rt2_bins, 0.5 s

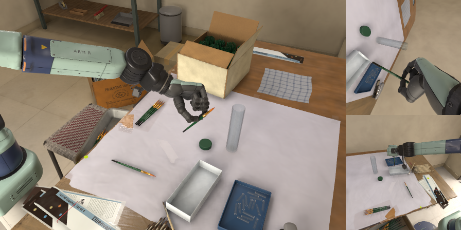R 265 -626 243, -38 -72 -58, 91 -39 -10, 0, tips 17 36 106, 20 53 108, 6 45 62, -10 42 56, -22 42 51. Camera -300 -812 781, 68 33 -66, 43 -90 -1

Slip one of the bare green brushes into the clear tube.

0 196 93 178 60 148 108 255 128 128 128 128 128 128 128 128 128 128 128 128 128 128 128
